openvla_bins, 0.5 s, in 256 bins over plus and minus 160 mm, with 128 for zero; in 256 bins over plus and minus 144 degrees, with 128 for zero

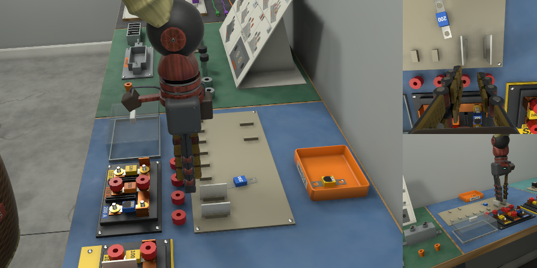R -22 76 780, 5 82 58, 8 57 -82, 25. Camera 583, -4 -82 -57

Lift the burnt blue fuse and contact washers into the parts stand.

50 141 121 128 128 128 49
